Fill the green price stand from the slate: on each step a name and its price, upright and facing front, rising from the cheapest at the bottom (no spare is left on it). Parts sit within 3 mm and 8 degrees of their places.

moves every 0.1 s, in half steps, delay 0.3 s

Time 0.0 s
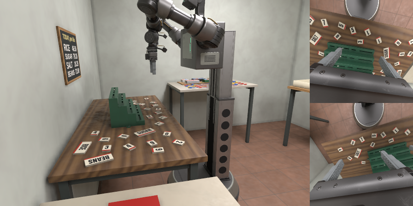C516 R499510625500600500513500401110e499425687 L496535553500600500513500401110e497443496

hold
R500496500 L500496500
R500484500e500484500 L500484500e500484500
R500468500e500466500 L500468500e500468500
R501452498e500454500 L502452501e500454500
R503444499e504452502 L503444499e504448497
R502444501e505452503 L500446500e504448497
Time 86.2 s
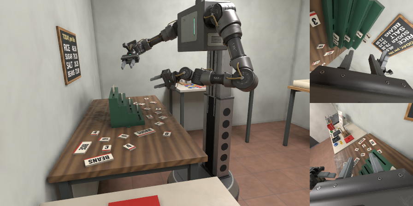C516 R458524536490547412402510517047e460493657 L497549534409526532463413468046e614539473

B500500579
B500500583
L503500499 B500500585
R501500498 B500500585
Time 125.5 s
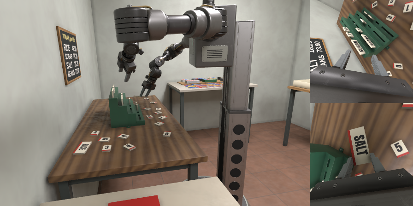C516 R473587622450586507572538558051e538503670 L456532506467571562546569445062e484483402

R505472439428558503500 L504502502501500498468
R506474442428556499500 L505506507502498496500
R505474439429556494500 L512512515505492491500
R505476439428554492500 L520516522510484481500
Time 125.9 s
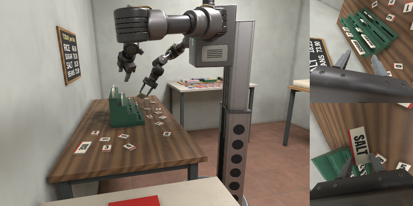C516 R474581609444582489582557500051e543503672 L457533507468571562547569445062e484483402

R504478437427552489500 L532522530517474468500
R505478439427550484500 L537526537522464457500
R506478437425548479500 L542530545527458449500e490532524
R506478437424546476500 L545532548528456442500
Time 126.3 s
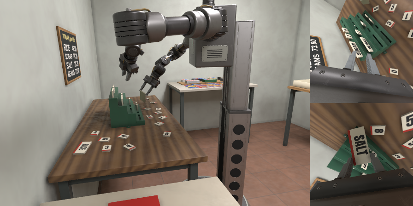C516 R475576596440574471573537443051e547505672 L460536511470571563561565455030e483487405

R505480439426544473500e499518493 L546536551527454440500
R506480437425542470500e497520492 L546538554526454437500
R505480439427538466500 L546540555524454436500
R506480437426534464500 L544544559523454435500
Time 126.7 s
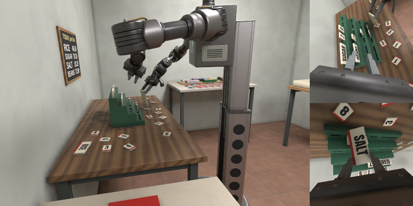C516 R476571584439564454551487415051e548509671 L469543521478569569591540490030e480494411

R504482441433530465500 L541546560519460442500
R505484446442526465500 L536546561515466449500
R505486451452520471500 L528542558511476463500
R504488457461514475500 L517538550507486479500
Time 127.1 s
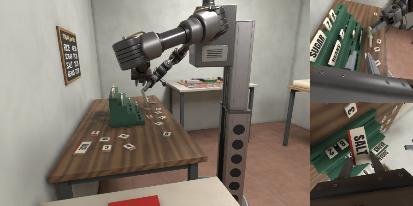C516 R477567571440552439520436426051e547514668 L478552533486566574597495523030e480507419

R502490465473510483500 L508530536502494492500
R502492474487504491500 L502518522501498498500
R502496483495500497500 L501510512
R501498494498500499500
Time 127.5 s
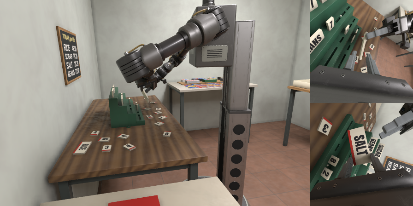C516 R478565562441544432498416446051e545519666 L482559543489565575591476534030e480517428

R501500498 L500500500
hold
hold
L498504508
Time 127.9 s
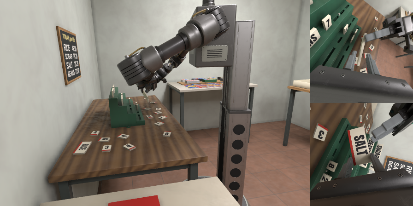C516 R478564560442544431497414448051e544521665 L482561544489565575591476534030e481518429

L498512517500502500500
L498520526
L497522528
L497518523
L496514516499500502470
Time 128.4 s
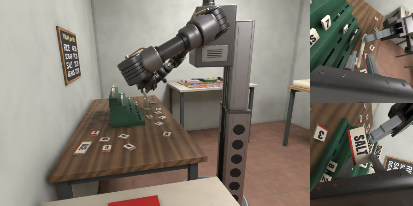C516 R478564560442544432497415448051e544521665 L482562547489565575591476533030e481520432

L498508508
hold
hold
hold
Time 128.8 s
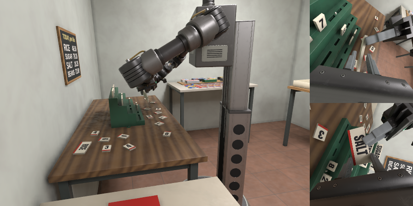C516 R478564560442544432497415448051e544521665 L481566551489565575591477533026e481522436

hold
R500500500500500500511
hold
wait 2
R502498501
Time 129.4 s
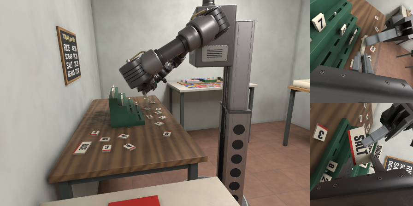C516 R478564560442544432497415448051e544521664 L481566551489565575591477533007e481522436

R506496505
R511490513
R521484525 L497504494
R529478535 L491510486499500502500
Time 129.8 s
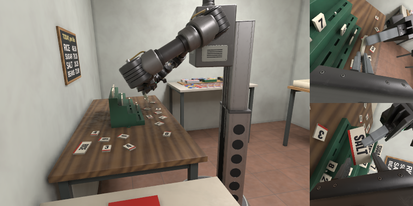C516 R478564560442544432497415448062e545520665 L481566551489565575591477533007e481522436

R532476537 L485524472489502508500
R530478534 L482536461476506517500e485474503
R521484525 L480548456461510527500e472460528
R512490515 L482554457448512534500
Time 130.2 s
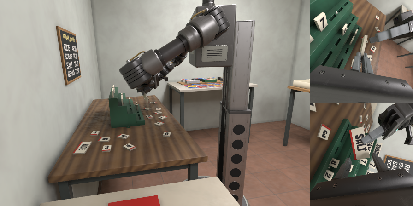C516 R483561566442544432497415448062e551514670 L480568549489566575592478533007e481522434

R505496507 L485554460447514533500
L486552466449514528500
L488550471460512520500
L489546478473508513500
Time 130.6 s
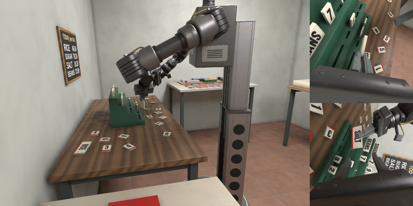C516 R486558570442544432497415448062e555510673 L476578540479581555596506529007e475514443

L493534487486504506500
L497524494
L499510497
hold
